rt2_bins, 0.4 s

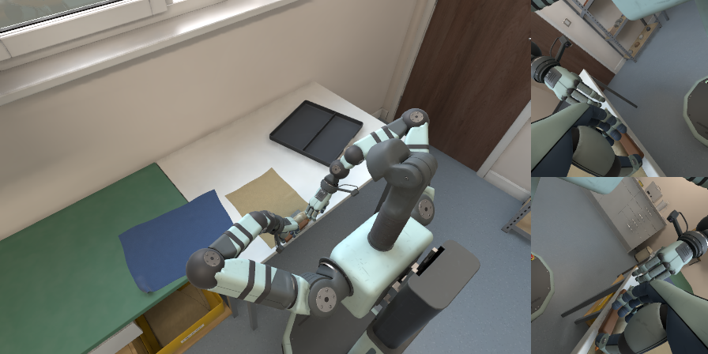R 320 -75 862, 1 0 -100, -6 100 0, 35, tips 13 15 105, 18 63 105, 3 62 106, -11 62 102. L 317 76 862, 0 0 -100, 7 100 0, 32, tips 13 -17 104, 17 -62 105, 3 -62 105, -11 -62 102. Base. Camera -92 504 1875, 51 -41 -76, -63 -78 -1

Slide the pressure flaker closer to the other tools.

0 116 133 93 128 128 139 160 128 130 127 128 126 128 128 127 127 128 128 128 116 124 93 128 127 115 154 128 128 128 128 128 128 128 128 128 128 128 128 128 128 128
